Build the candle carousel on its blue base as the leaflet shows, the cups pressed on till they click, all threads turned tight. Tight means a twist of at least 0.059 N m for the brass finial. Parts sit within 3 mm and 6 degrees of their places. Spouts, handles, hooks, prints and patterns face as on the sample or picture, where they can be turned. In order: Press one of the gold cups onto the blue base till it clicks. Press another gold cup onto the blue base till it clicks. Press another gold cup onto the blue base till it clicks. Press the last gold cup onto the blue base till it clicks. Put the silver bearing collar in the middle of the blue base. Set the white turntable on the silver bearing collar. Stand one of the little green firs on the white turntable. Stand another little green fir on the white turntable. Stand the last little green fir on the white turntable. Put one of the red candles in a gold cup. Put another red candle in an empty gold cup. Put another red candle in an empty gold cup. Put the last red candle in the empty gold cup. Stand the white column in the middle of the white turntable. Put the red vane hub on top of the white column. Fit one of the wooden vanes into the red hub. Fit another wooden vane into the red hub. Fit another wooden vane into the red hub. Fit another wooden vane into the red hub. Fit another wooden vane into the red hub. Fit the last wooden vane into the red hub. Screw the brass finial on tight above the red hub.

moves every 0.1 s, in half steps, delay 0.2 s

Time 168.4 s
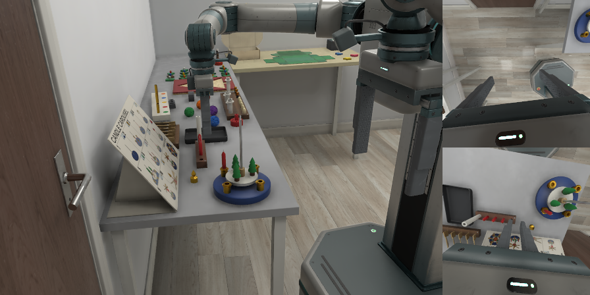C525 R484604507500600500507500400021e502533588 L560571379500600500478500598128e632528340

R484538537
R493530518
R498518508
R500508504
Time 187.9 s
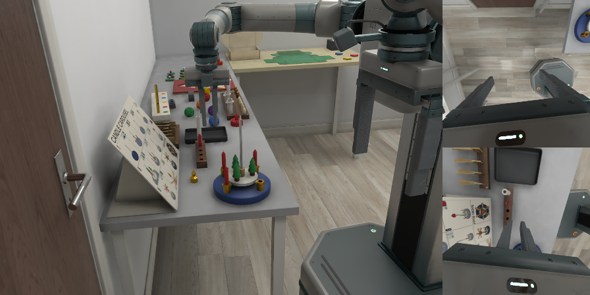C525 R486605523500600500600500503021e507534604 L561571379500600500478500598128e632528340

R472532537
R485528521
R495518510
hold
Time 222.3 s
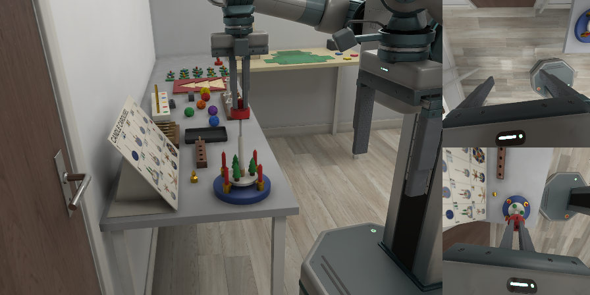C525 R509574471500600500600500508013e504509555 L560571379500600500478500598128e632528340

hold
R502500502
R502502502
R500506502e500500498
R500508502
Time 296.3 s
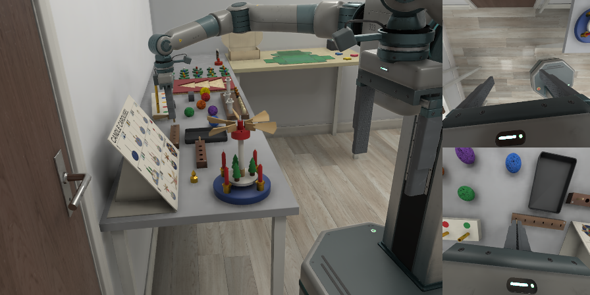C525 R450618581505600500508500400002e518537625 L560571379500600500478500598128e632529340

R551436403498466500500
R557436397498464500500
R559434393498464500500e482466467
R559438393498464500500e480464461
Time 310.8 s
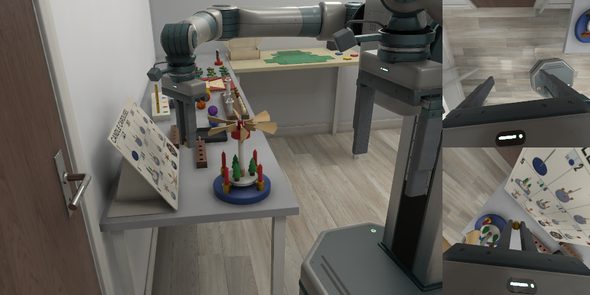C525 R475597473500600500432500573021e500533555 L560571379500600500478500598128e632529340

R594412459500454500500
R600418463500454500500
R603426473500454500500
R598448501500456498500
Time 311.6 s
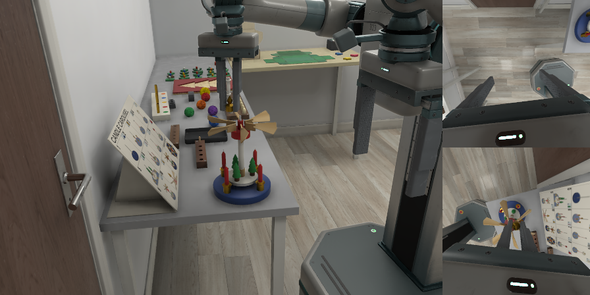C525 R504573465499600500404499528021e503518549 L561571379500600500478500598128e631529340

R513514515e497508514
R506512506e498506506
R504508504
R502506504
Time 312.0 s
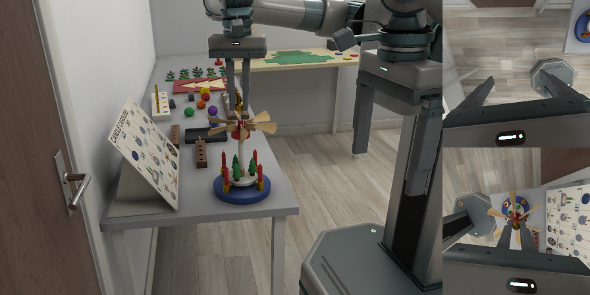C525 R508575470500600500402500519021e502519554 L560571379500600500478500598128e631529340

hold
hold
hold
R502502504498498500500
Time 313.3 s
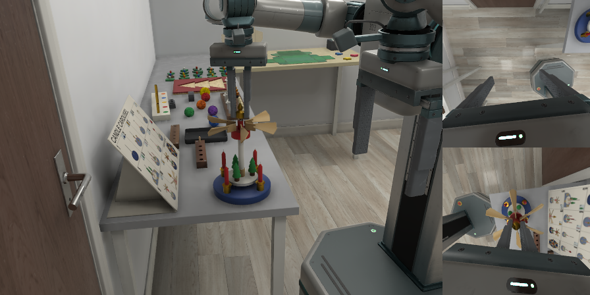C525 R509580470500600499402500519021e501522555 L560571379500600500478500598128e632529340

R502502504
R502504504
R502504504
hold
R502500504
hold
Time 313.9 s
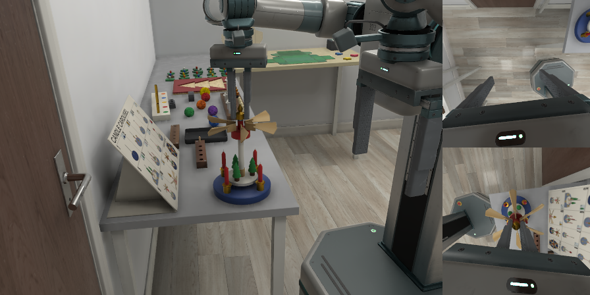C525 R509581470500600499402500519021e501522555 L560571379500600500478500598128e632529340

hold
R502500504500546500500
R502500504500590500500
R502500504500624500500
R502500504500634500500e504480498
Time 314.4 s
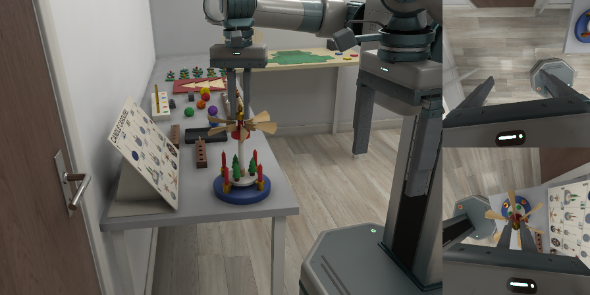C525 R509581470500600499405500531021e501522555 L560571379500600500478500598128e632529340

R502500504500638498500
R502500504498638498500
R502500504498640498500
R502500504498640498500
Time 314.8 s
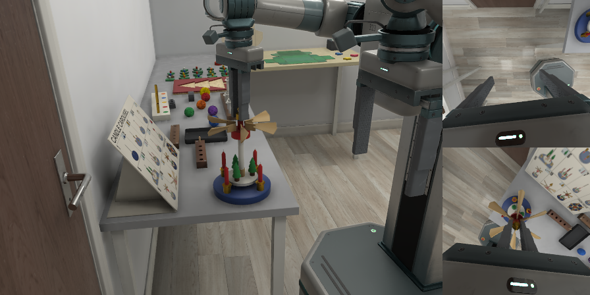C525 R508581470500600499454500589021e502519555 L560571379500600500478500598128e631529340

R502500502500640498500e504478500
R502500502500638498500
R504500502498636498500
R504500502498636500500
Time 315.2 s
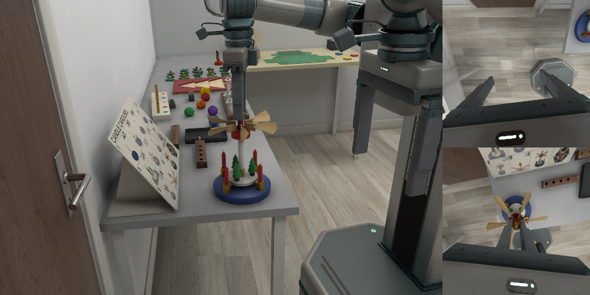C525 R508581470500600499534501594021e502516556 L560571379500600500478500598128e631529340

R504500502498638500500e506478498
R502500502498638498500
R502500502498638498500e508472498
R502500502498638498500
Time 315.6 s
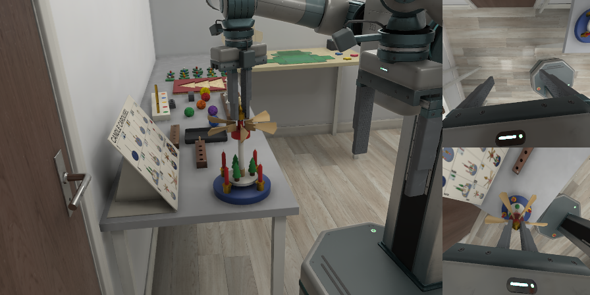C525 R508581471499600500591501540021e503511556 L560571379500600500478500598128e631529340

R502500500500638500500
R502500500500638500500
R500500500500638498500
R500500500498638498500e512468495
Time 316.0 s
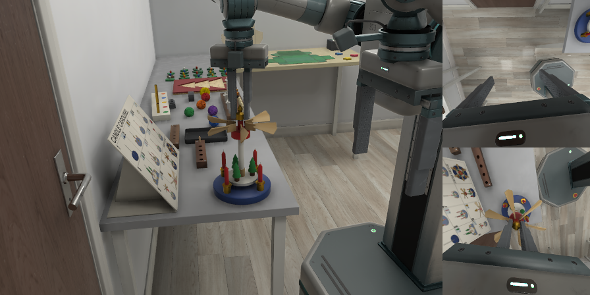C525 R509581471499600499592500461021e505506556 L561571379500600500478500598128e632529340

R500500502498638498500
R500500502498638500500
R500500500500638500500
R500500502500636500500
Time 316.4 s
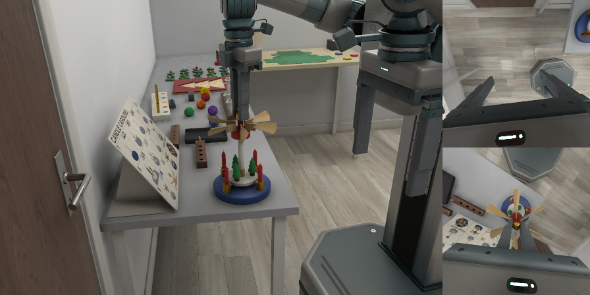C525 R509581470500600499535499406021e507501555 L561571379500600500478500598128e631529340

R500500502498636500500
R500500502498638500500e519460489
R500500502498638498500
R500500504498630498500
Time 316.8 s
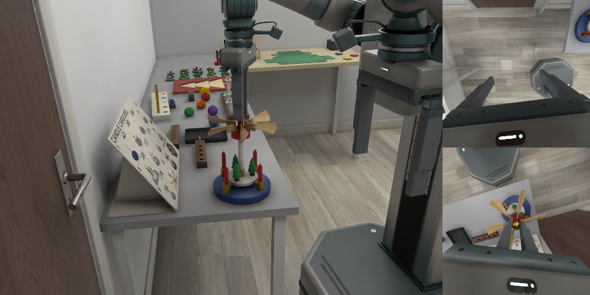C525 R509581470500600499457499410021e509494554 L561571379500600500478500598128e631529340

R500500502500592500500
R500500504500550500500
hold
hold
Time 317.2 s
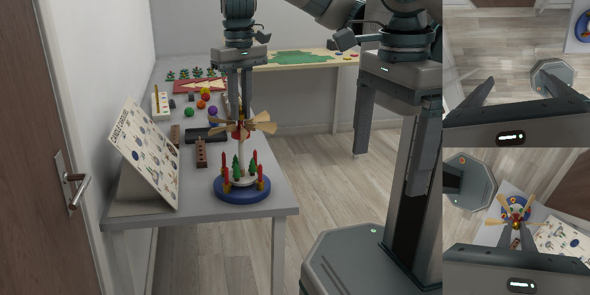C525 R509581470500600499410499457021e513488552 L561571379500600500478500598128e631529340

hold
hold
R500500504500498500511
hold
hold
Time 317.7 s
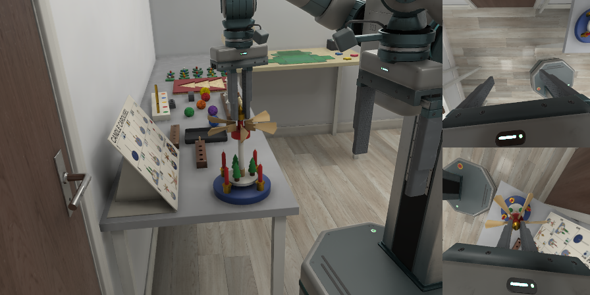C525 R509581470500600499408499461021e513487552 L561571379500600500478500598128e631529340

hold
R502498502500476502500
R502498502500432502500
R502498502500392502500
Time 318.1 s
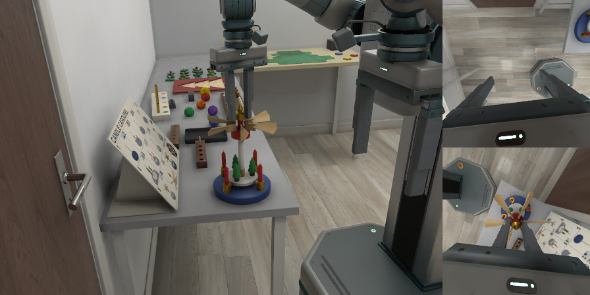C525 R508581471500600499408500461032e513487552 L560571379500600500478500598128e631529340

R502498502500370500500
R500498502500364500500
R500498502500362502500e482540505
R502498502500362502500
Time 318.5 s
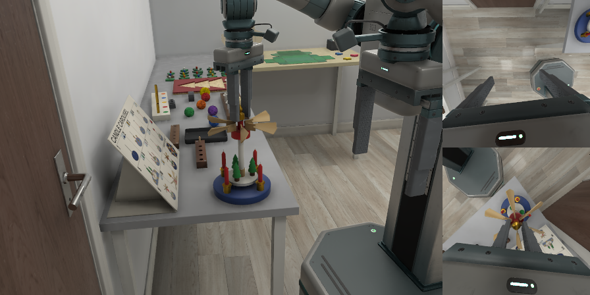C525 R509581470500600499439499421032e511492554 L560571379500600500478500598128e631529340

R502498502500362502500
R502500502500362502500
R500498504500362502500
R502498504500362502500
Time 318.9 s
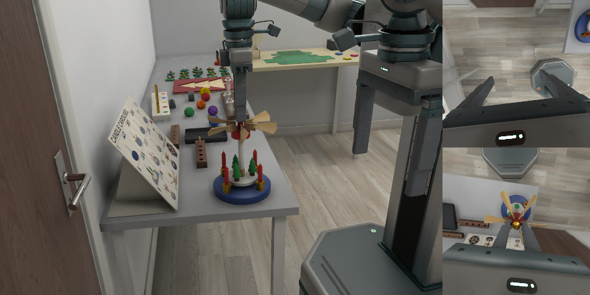C525 R509581470500600499516499401032e508499555 L561571379500600500478500598128e631529340

R502498502500362502500e490530497
R502500502500362502500
R502498502500362502500
R502498502502362500500
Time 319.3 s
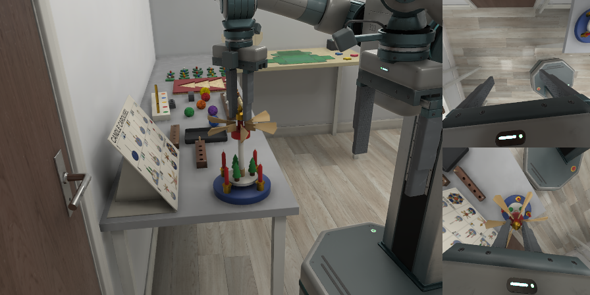C525 R509581470500600499583500444032e505505556 L560571379500600500478500598128e631529340

R500498502500362500500
R502498502500362502500
R502498504500362502500e494526498
R502498502500362502500
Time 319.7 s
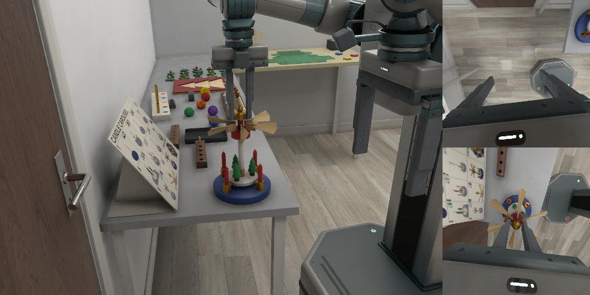C525 R509581470500600499598500522032e504510556 L561571379500600500478500598128e631529340

R502498502502362502500
R500498502500362502500
R500498502500362502500
R500498504500362502500e496522496
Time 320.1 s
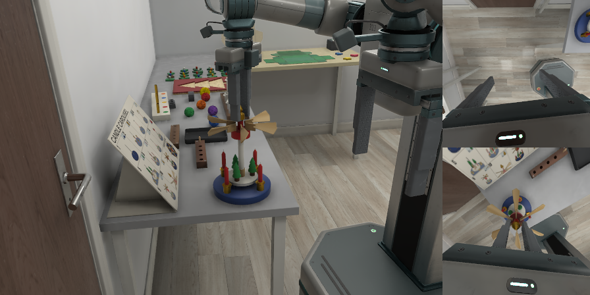C525 R509581470499600499551501586032e503515556 L561571379500600500478500598128e631529340

R502498502502362502500
R502500502502362502500
R502498500502362502500
R502498502500362502500
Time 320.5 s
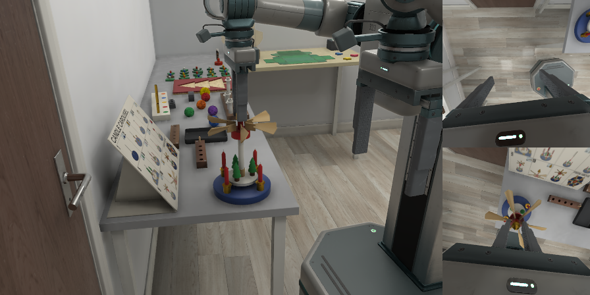C525 R508581470499600499472501596032e502519556 L560571379500600500478500598128e631529340

R502498504500360500500e498516496
R502498504500386500500
R502498504500430502500
R502498502500468502500
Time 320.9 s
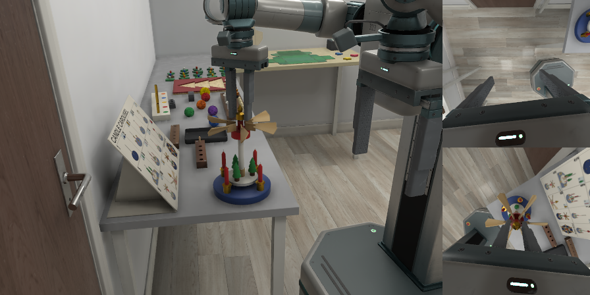C525 R509581470500600499411500545032e501522555 L560571379500600500478500598128e631529340

hold
R500498502500498500496
hold
R500498502500502500496
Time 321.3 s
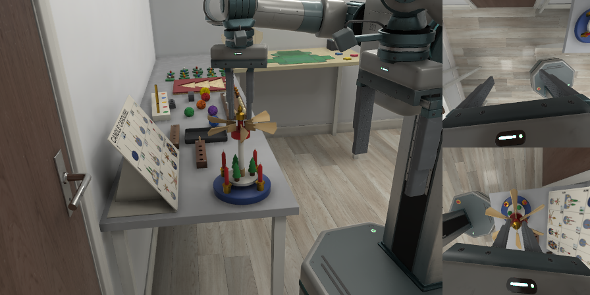C525 R509581470499600499401500515032e501522555 L561571379500600500478500598128e632529340

hold
R502498502500500500496
hold
R502498502500500500496
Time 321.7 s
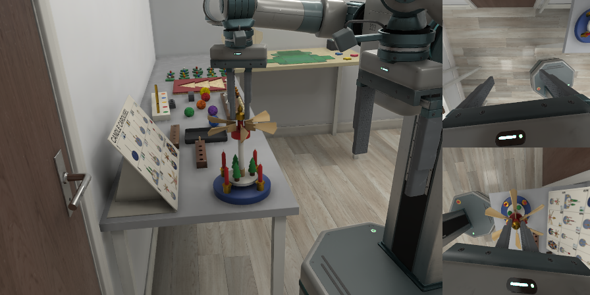C525 R508581470500600499401500516024e501522555 L561571379500600500478500598128e632529340

hold
R502498502500524500500
R502498502500564500500
R502498502500602500500
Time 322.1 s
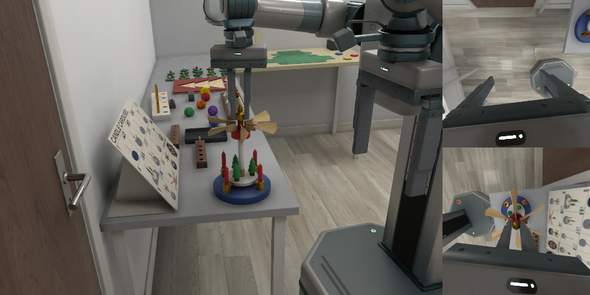C525 R509581470500600499401500516021e501522555 L560571379500600500478500598128e632529340

R502500504498622498500
R502500502498630498500
R502500502498632498500e504478500
R502500502500632498500
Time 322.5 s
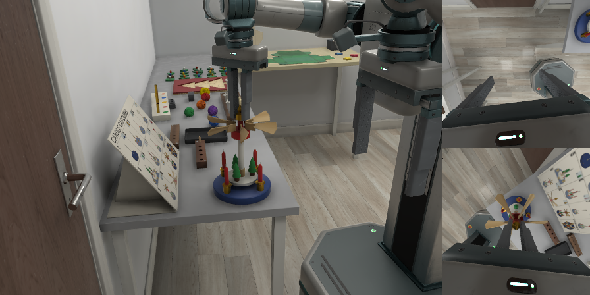C525 R509581470499600499426500567021e501521555 L560571379500600500478500598128e631529340

R502500502498632498500
R502500502498632498500
R502500502498632498500
R502500502498632498500
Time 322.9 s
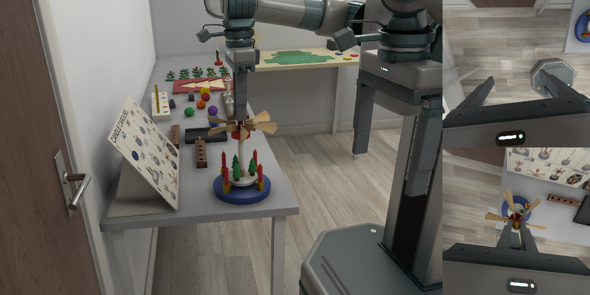C525 R509581470499600499495501600021e502517555 L561571379500600500478500598128e631529340

R502500502498632498500
R502500502498634498500e506476498
R502500502498634498500
R502500502498632500500
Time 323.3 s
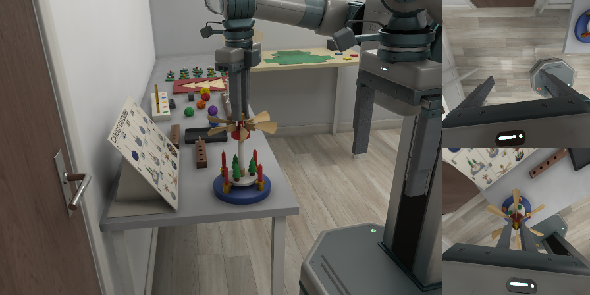C525 R509581470500600499567501574021e503514556 L561571379500600500478500598128e631529340

R502500502500632500500
R502500502500632500500
R502500502498632498500
R502500502498632498500e508472498
